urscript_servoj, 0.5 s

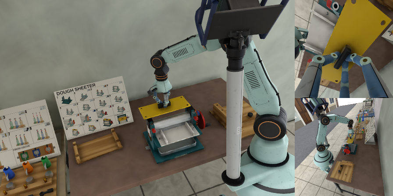R joints -44 16 95 -6 63 47, 345 328 246, -2 0 -100, 100 -1 -2, 9, tips 0 -18 147, 7 7 144, -6 7 144. Torso joints 251. Base. Camera -596 655 978, 80 -21 -57, -31 -95 -10
servoj([-0.7618, 0.2815, 1.6587, -0.1105, 1.1062, 0.8152])
rq_move(239)
set_thumb([0.000, -0.018, 0.147])
set_index([0.007, 0.007, 0.144])
set_middle([-0.006, 0.007, 0.144])
set_torso([0.251])
set_base([0.000, 0.000, 0.0000])

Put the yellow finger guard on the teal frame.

servoj([-0.7771, 0.2106, 1.8137, -0.1094, 1.0383, 0.8378])
rq_move(230)
set_thumb([0.000, 0.015, 0.125])
set_index([-0.001, -0.015, 0.132])
set_middle([0.001, -0.016, 0.133])
